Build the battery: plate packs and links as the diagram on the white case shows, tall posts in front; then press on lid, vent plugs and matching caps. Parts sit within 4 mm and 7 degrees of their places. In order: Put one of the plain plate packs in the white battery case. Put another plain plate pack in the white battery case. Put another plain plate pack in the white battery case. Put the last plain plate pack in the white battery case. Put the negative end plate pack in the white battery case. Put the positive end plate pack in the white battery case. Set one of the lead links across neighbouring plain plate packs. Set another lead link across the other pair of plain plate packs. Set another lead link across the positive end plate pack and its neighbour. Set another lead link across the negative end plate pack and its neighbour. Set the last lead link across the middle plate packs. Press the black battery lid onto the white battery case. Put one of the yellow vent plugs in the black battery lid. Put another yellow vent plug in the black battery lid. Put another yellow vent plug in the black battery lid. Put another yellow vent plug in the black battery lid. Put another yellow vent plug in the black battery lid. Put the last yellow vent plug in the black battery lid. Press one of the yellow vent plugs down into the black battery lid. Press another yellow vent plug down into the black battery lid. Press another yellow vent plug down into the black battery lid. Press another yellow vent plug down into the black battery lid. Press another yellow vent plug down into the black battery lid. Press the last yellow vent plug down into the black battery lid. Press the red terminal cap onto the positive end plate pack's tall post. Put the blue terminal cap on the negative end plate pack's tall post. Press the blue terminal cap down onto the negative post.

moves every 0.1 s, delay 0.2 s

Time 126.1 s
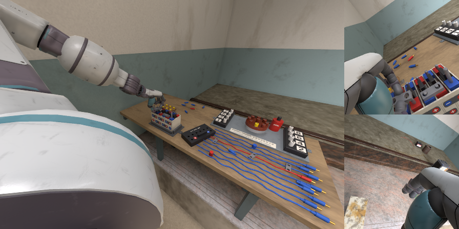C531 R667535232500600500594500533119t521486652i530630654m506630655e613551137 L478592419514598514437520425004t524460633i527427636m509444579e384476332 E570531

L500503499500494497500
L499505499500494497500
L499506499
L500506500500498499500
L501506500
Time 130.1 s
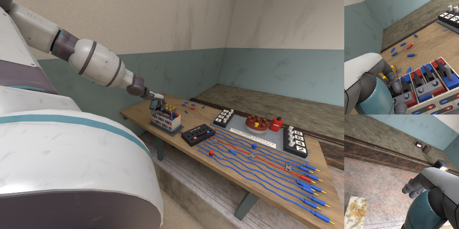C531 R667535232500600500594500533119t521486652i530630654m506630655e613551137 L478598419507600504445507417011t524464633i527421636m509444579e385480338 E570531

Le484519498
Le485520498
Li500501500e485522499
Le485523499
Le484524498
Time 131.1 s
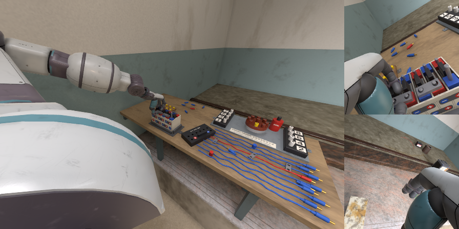C531 R667535232500600500594500533119t521486652i530630654m506630655e613551137 L478598419507600504445507417011t524464633i527422636m509444579e370504336 E570531

L499490500
L500481500
L501473499t500499500i499498500m500501506
L504465498500501500500m500500507e499489492
L507458496500503500500m500500507e499491492
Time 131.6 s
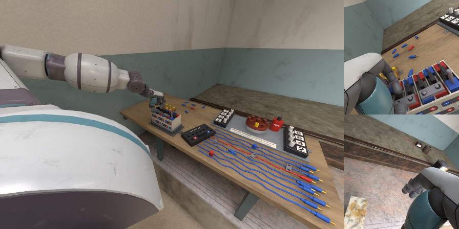C531 R667535232500600500594500533119t521486652i530630654m506630655e613551137 L478592419507600504445507417010t524464633i527422636m509445580e367506334 E570531

L512453494500506500500m500500507e500492494
L518451491499509500500m500500506e501495499
L524452487499511500500m500501506
L529455484500513500500
L534459482500516500500
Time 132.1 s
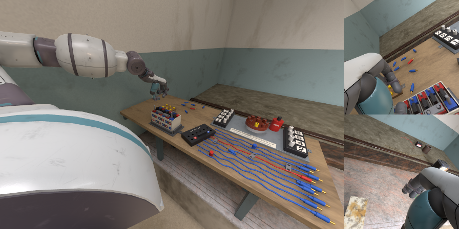C531 R667535232500600500594500533119t521486652i530630654m506630655e613551137 L485568415507600503435507424010t524463633i526421636m509445591e368502332 E570531

L537463480500518500500
L540469479499519500500
L541474479499519500500
L542479479499520500500
L541483479500520500500e524519536
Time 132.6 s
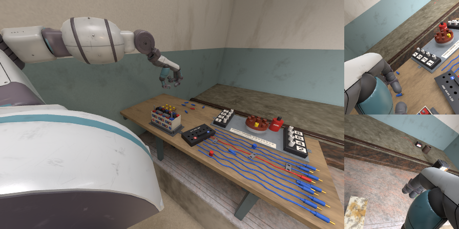C531 R667535232500600500594500533119t521486652i530630654m506630655e613551137 L504550404507600501415506447010t524463633i526421636m509446593e374506343 E570531

L541487478500519500500
L541490478500519500500
L541493478499519500500
L541496478499519500500
L541499478500520500500
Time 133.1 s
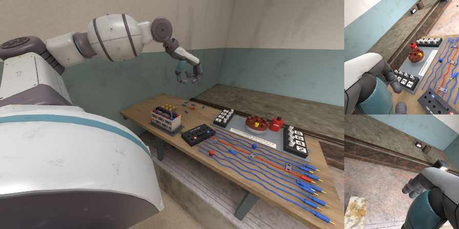C531 R667535232500600500594500533119t521486652i530630654m506630655e613551137 L525543393506600499402506480010t524463633i526421636m509446593e389514362 E570531

L541501478500520500500
L541504478500519500500
L541506478500519500500
L541508478500519500500
L541511478500519500500
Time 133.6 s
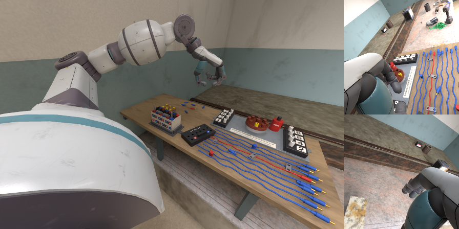C531 R667535232500600500594500533119t521486652i530630654m506630655e613551137 L546544381505600498401505514010t524463633i526421636m509446593e411527379 E570531

L541514478500519500500
L541517478500519500500
L541521478501519501500e561536514
L541524477501520500500e560534509
L541528477501519500500e557531505
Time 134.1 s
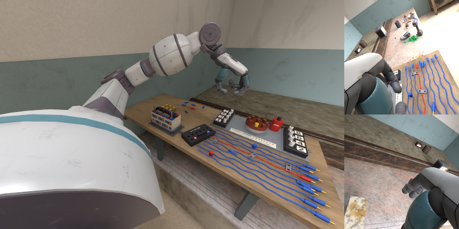C531 R667535232500600500594500533119t521486652i530630654m506630655e613551137 L567552369503600497412505547010t524463633i526421636m509446593e442547390 E570531

L540534478500518500500e552528502
L538536480501518500500e548527499
L535539481501517500500e546531495
L531543483500515500500e539531493
L527547484500513500500
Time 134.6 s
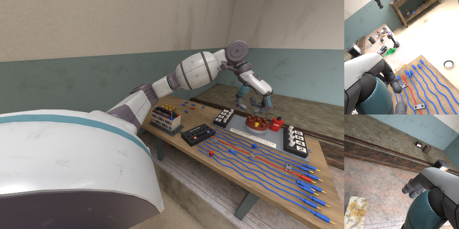C531 R667535232500600500594500533119t521486652i530630654m506630655e613551137 L586568358502600497432504573010t524463633i526421636m509446593e469562390 E570531

L524550487501511500500
L521551489501509499500
L516553491500507499500
L512554493500506500500
L508550495500504500500e503518494
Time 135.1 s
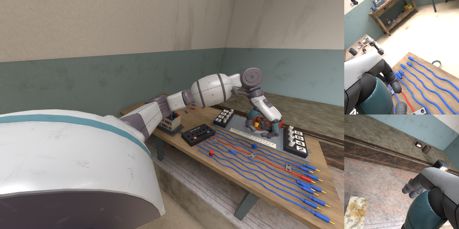C531 R667535232500600500594500533119t521486652i530630654m506630655e613551137 L598594351502600497447504585010t524463633i526421636m509446593e481575386 E570531

L505544497501502500500e499512496
L502533499501501499500
L501523499
L500514500500500500500
hold
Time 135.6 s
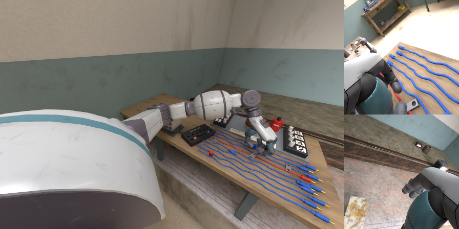C531 R667535232500600500594500533119t521486652i530630654m506630655e613551137 L601615350502600497451504587010t524463633i526421636m509446593e482582384 E570531

hold
hold
L501504499t500502500i500498500
L501509499500500499500t500504500i499496500
L501513499
L501514500t500502500
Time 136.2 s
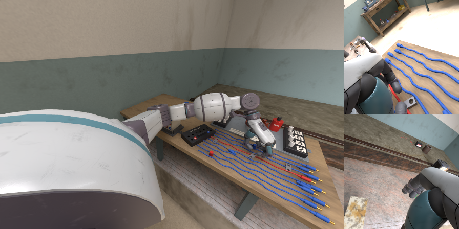C531 R667535232500600500594500533119t521486652i530630654m506630655e613551137 L601617350502600497451503587011t524464633i526420636m509446593e482584383 E570531

L501513500
L500512500
L500509500
L500507500
L500505500
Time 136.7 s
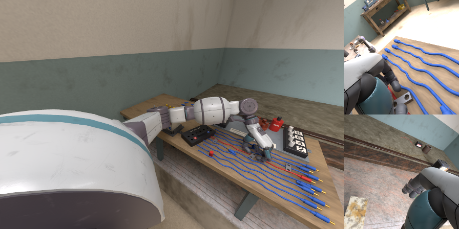C531 R667535232500600500594500533119t521486652i530630654m506630655e613551137 L601624350502600497451504587015t524467633i525417636m509446593e481586382 E570531

L500506499
hold
L500504500
hold
hold
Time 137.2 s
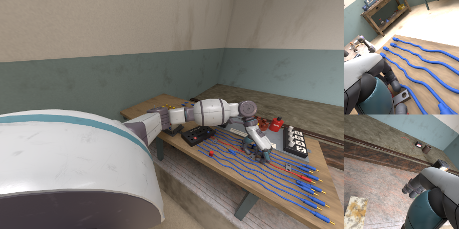C531 R667535232500600500594500533119t521486652i530630654m506630655e613551137 L602626350503600497451504587015t524466633i526417635m509446593e481587382 E570531

Lt500497500i500503500
Lt500495500i500505500
hold
Li500504501
Li500504501
Li500504501
Lt500498501i500505501
Lt500497501i500505501
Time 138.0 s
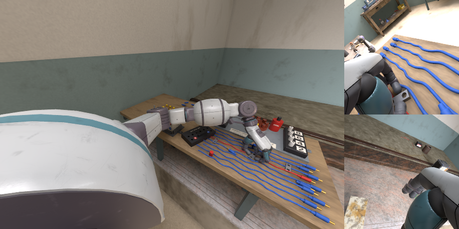C531 R667535232500600500594500533119t521486652i530630654m506630655e613551138 L602626350503600497451504587007t524462633i526423635m509446593e481587382 E570531

Lt500501500i500500501
Lt500499499i500501499m500500499
Lt501497498i501503498m500500496
Lt501495498i501505498
L500501500m500500496
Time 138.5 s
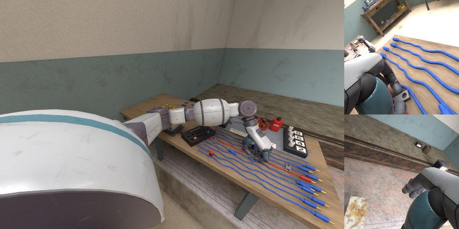C531 R667535232500600500594500533119t521486652i530630654m506630655e613551137 L602626350503600497451504587005t524461633i527426635m509446592e481587382 E570531

L499497500t501494499i501505499m500500496
L499492500m500500496
L499487501501499500500i501506498m500500496
L497482502501498500500
L493477504500497500500t501494498i501507497m500500496e493487506
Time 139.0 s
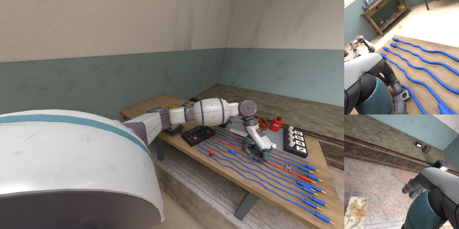C531 R667535232500600500594500533119t521486652i530630654m506630655e613551137 L601624350502600497451504587003t524460633i527426635m509446585e481586382 E570531

L488472508500495501500e486483508
L481468513501492501500m500500496e477479510
L474466519501488501500e466474511
L466466523501484501500m500499498
L460468527501481502500
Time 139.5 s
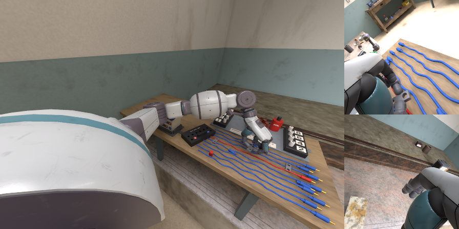C531 R667535232500600500594500533119t521486652i530630654m506630655e613551137 L595610354502600499443502582003t524460633i527427635m509446580e471576387 E570531

L457473528502480502500
L456477530502480502500
L456480530501480503500
L455483531501479503500
L455485532501478503500
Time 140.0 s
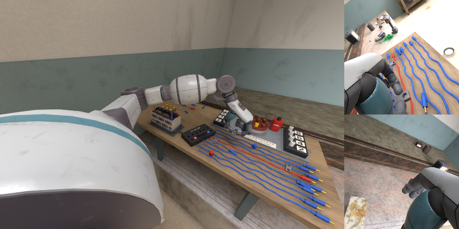C531 R667535232500600500594500533119t521486652i530630654m506630655e613551137 L572595370498600502416497555004t524460633i527427635m509445579e442554389 E570531

L454487532501478503500
L453488532500479503500e451438478
L453490532500479503500e457444475
L453492533501478503500e462450473
L453494533501478504500
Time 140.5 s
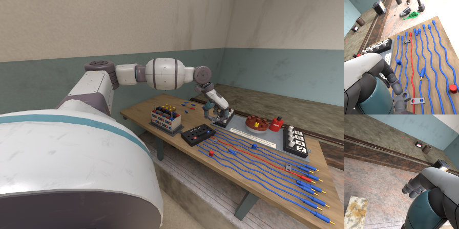C531 R667535232500600500594500533119t521486652i530630654m506630655e613551137 L550589385492600501403492523004t524460633i527427635m509445579e416523380 E570531

L453494534500478503500
L453495534500478503500
L453496534500478503500
L453498533499478504500
L453499534499478504500
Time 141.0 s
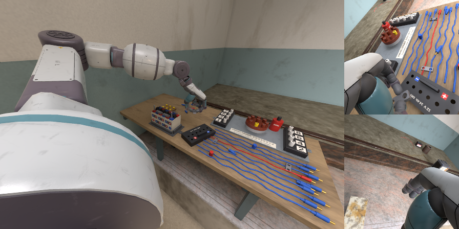C531 R667535232500600500594500533119t521486652i530630654m506630655e613551137 L524586404487599497403486479004t524460633i527427635m509445579e401502366 E570531

L452500534499478503500
L452501534499478503500
L452503533499478503500
L452506533498478503500
L456508531498480503500
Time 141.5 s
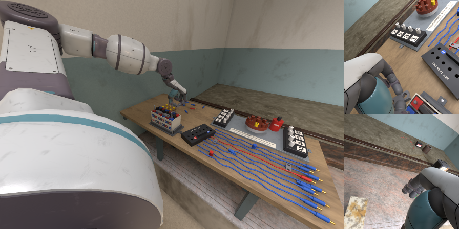C531 R667535232500600500594500533119t521486652i530630654m506630655e613551137 L499586421485598488419481444004t524460633i527427635m509445579e395491356 E570531

L464509527499483502500
L473510520500487502500
L483511512500492502500
L491509506500496501500
L497505502
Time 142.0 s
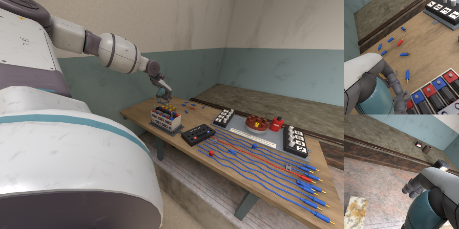C531 R667535232500600500594500533119t521486652i530630654m506630655e613551137 L482591432486597481438477425004t524460633i527427635m509445579e395487353 E570531

hold
hold
hold
hold
L501503500501500501500
L501506501
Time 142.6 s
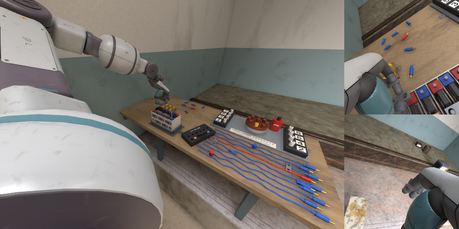C531 R667535232500600500594500533119t521486652i530630654m506630655e613551137 L481593434486597481439476424004t524460633i527427635m509445579e395487354 E570531

L501507501
L500506501
L500505500
L500504499
L499503499
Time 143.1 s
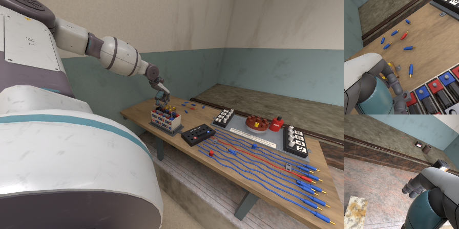C531 R667535232500600500594500533119t521486652i530630654m506630655e613551137 L481596434485597482439476424004t524460633i527427635m509445579e396488355 E570531

L499503499
L499503499
hold
L500502500
L500502500
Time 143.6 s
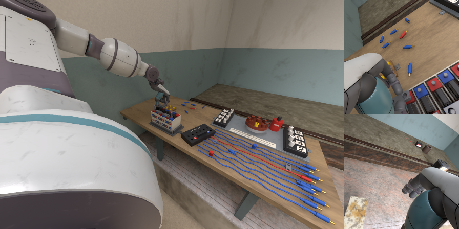C531 R667535232500600500594500533119t521486652i530630654m506630655e613551137 L481597433485597482439477424004t524460633i527427635m509445579e396488355 E570531

hold
hold
Lt501497499i500503499
Lt500500501i500501500
Lt500501500i500499500
hold
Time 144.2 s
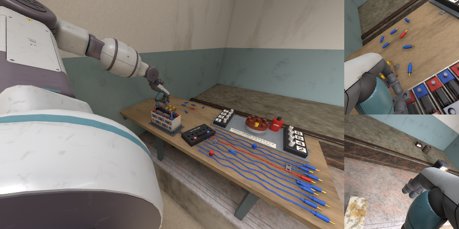C531 R667535232500600500594500533119t521486652i530630654m506630655e613551137 L481597433485597481439476424004t524460633i527426636m509445579e397488355 E570531

Lt500502500i500499499
hold
Lt500506501i500496500
Lt500506501
Lt500506501
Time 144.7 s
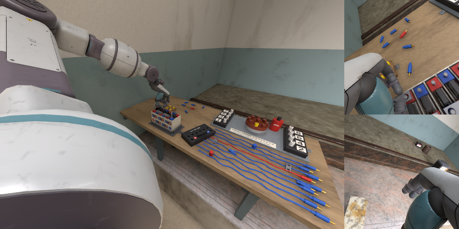C531 R667535232500600500594500533119t521486652i530630654m506630655e613551137 L481597433485597481439476424008t524462632i527423635m509445579e397488355 E570531

Lt500505501
L500498500
L500492500
L504486497t500500501i499499500m500500502
L512483492502500500500t500497500m500501507
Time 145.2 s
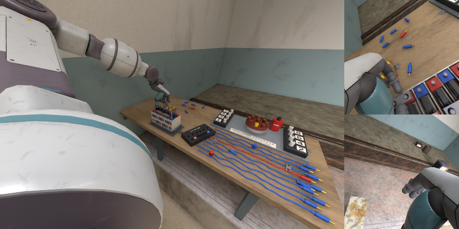C531 R667535232500600500594500533119t521486652i530630654m506630655e613551137 L481596433485597481439476424014t524468633i527422636m509445579e396488355 E570531

L522484485503500501500t500496500i499499500m500500507
L532487478504501501500t500496500m500500508
L541491473505501501500m500500507
L546494470506501501500m500500506
L547497468507502501500
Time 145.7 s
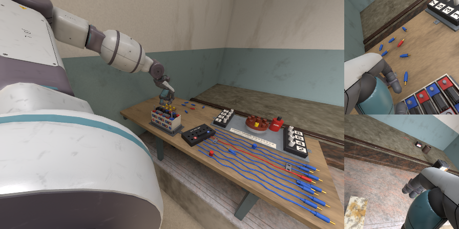C531 R667535232500600500594500533119t521486652i530630654m506630655e613551137 L493589425484598487439480423010t524464634i526421636m509445589e402480353 E570531

L548500467507502500500m500500502
L548502467506502500500
L548504468506501500500
L547506469506501500500e524510521
L547508468506502500500
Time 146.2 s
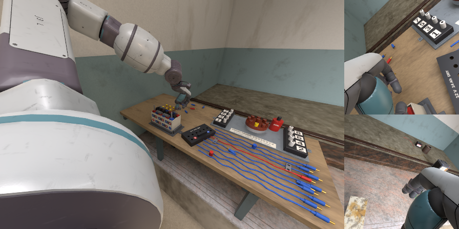C531 R667535232500600500594500533119t521486652i530630654m506630655e613551138 L520589407482598501437489423009t524463634i526421636m509446593e416473358 E570531

L547510468506502500500
L547512468506502500500
L543514471506501500500
L537515475505501500500e530533529
L532515479504501500500e528532525
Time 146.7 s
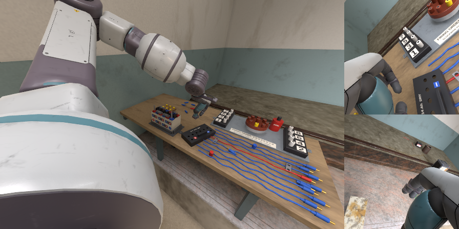C531 R667535232500600500594500533119t521486652i530630654m506630655e613551137 L541594393482598511435496424009t524463634i526421636m509446593e432484372 E570531

L528517481503501500500e527533523
L524519483503501500500e529527518
L523520485503501500500
L522522485503501500500
L519526487503501500500
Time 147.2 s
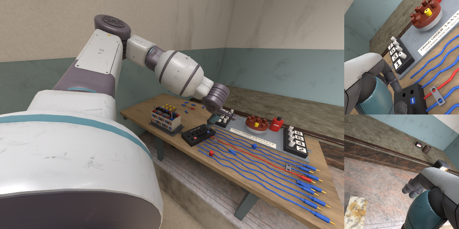C531 R667535232500600500594500533119t521486652i530630654m506630655e613551137 L556603384481597517435501424009t524463634i526421636m509446593e448497382 E570531

L514528489
L508525494501501499500
L504518498
L500509500
hold
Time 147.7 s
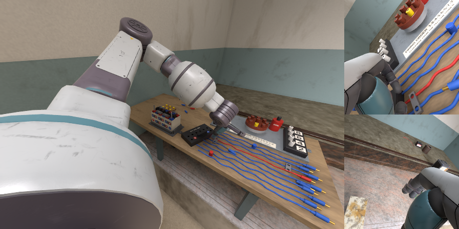C531 R667535232500600500594500533119t521486652i530630654m506630655e613551137 L562615379481596521434503425009t524463634i526421636m509446593e464499383 E570531

hold
hold
Lt500503500i500498500
Lt500506500i499494500
Lt500509500i499491499
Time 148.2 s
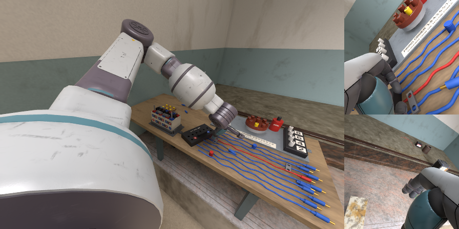C531 R667535232500600500594500533119t521486652i530630654m506630655e613551137 L562616379482596521434503425011t524464633i526420636m509446593e464500384 E570531

Lt500511500i499489499
Lt500510502i499491502
Li499494503
Lt500503502
hold
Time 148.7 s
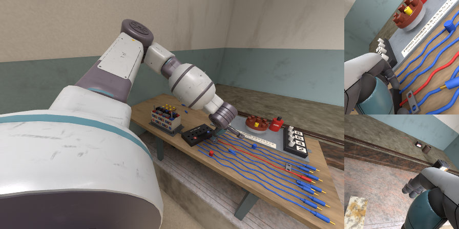C531 R667535232500600500594500533119t521486652i530630654m506630655e613551137 L562616379482596521434503425030t524477635i524407637m509446593e464500384 E570531

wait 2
L501504500
L501509501
L501513501
L501514501
L500514500
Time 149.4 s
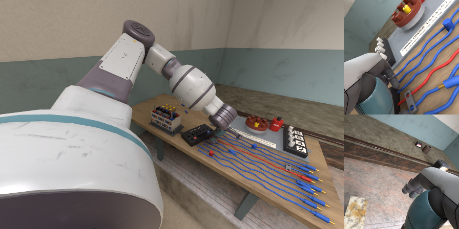C531 R667535232500600500594500533119t521486652i530630654m506630655e613551137 L562619380482596521434503425032t524478636i524406638m509446593e466501384 E570531

L500512500
L500509500
L500507500
L500506500
L500507500
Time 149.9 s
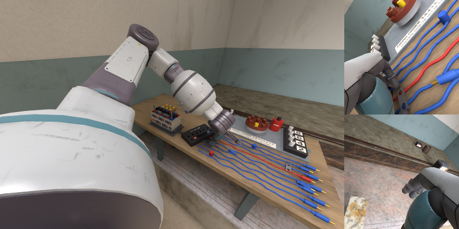C531 R667535232500600500594500533119t521486652i530630654m506630655e613551138 L562624380482596521434503425031t523478635i524406638m509446593e468504385 E570531

L500507500
hold
L500507501i500501500
Lt502501502
Lt502499499i501503498
Lt502495499i501506498
hold
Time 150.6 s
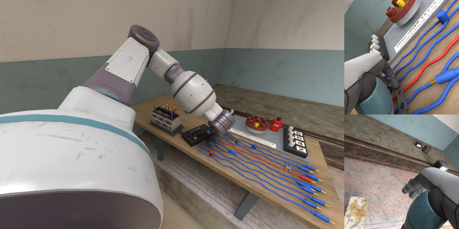C531 R667535232500600500594500533119t521486652i530630654m506630655e613551138 L563624380482596521434504425031t522477635i524406637m509446593e469504385 E570531

hold
Lt501500501i500501500
Lt501498501i500503499m500500497
Li500504499m500501496
L501504499500498501500t502497499i501506499
L503503497500495501500m500500496
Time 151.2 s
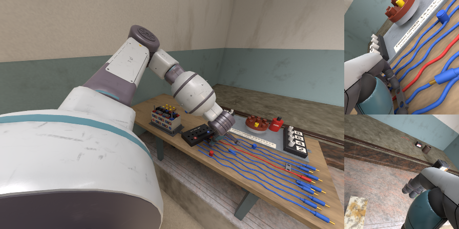C531 R667535232500600500594500533119t521486652i530630654m506630655e613551138 L563625380482596521434504425027t523474633i525409635m509446591e469504385 E570531

L506503495500492500500t502496499m500500496
L508503493500489500500
L510503491500487501500m500500496
L511503490500487501500
L511503490500487501500m500500496
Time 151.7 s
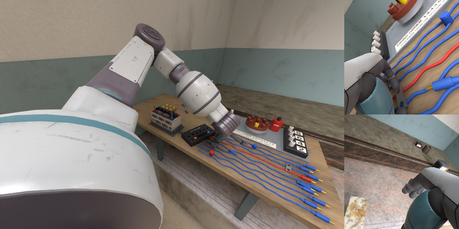C531 R667535232500600500594500533119t521486652i530630654m506630655e613551137 L565625377480596518444503417025t523474633i525410635m509446585e479502383 E570531

L509503492500488500500
L507503494500491500500m500499497
L505503495500493501500
L503504497
Lm500499498
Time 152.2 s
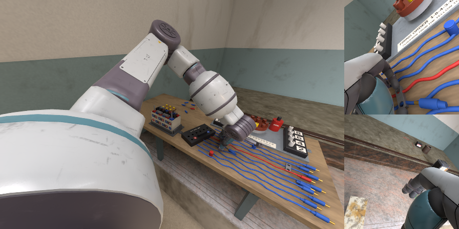C531 R667535232500600500594500533119t521486652i530630654m506630655e613551137 L569625373476596514462504408026t523473633i525409635m509445580e491501381 E570531

hold
L499505500
hold
hold
Lt500499500i500503500
Lt500500501i500501500
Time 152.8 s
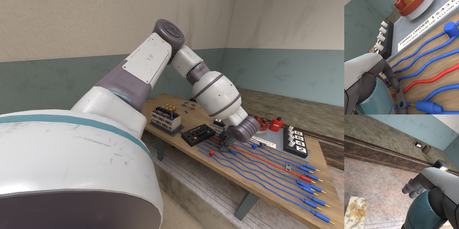C531 R667535232500600500594500533119t521486652i530630654m506630655e613551138 L570625373476596514463504407027t523473633i525409635m509444578e493501380 E570531

Lt500501500i500499500
hold
Lt501502500i500499501
Lt500502501i499498502
Lt500504503i499497504
Li499496505
Lt500504504i499496505
Li499495504
Lt500503503
Li499494503
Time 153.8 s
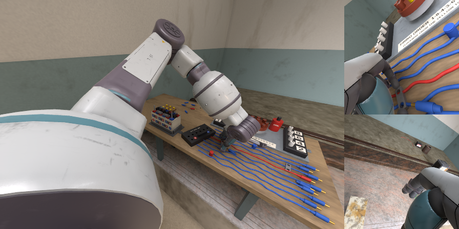C531 R667535232500600500594500533119t521486652i530630654m506630655e613551138 L570624373476596514463504407029t522476635i524409637m509444578e493501380 E570531

Lt500504502i499494503
L498504501t502499499i500500498m500501515
L498497502t502495498i501505497
L499488502499501500500t502491498i502509497
L500476500499504499500t501500500i500499501m500500503e482488499
L499472499499509499500t500501500i499499501m500500497
